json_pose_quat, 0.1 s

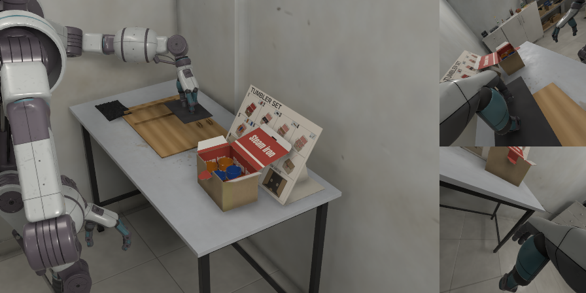R 170 -189 685, 0 1 -100, 91 -42 0, 97, tips 22 -1 153, 30 117 154, 6 117 154. L 636 269 874, -1 1 -100, -11 99 1, 23, tips 21 -28 153, 22 -87 155, 9 -56 79. Base. Camera -42 -1665 1926, 33 79 -52, 92 -40 -1
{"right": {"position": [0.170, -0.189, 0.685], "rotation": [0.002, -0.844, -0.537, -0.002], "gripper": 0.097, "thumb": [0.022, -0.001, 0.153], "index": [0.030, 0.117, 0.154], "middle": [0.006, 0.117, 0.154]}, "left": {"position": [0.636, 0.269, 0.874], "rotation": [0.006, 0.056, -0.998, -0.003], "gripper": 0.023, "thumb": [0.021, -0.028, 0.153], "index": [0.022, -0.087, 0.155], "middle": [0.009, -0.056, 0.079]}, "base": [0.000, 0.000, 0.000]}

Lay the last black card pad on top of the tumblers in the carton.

{"right": {"gripper": 0.098, "index": [0.030, 0.116, 0.155]}, "left": {"position": [0.637, 0.210, 0.888], "rotation": [0.006, 0.052, -0.999, 0.000], "gripper": 0.008, "thumb": [0.022, -0.042, 0.150], "index": [0.024, -0.073, 0.152]}}
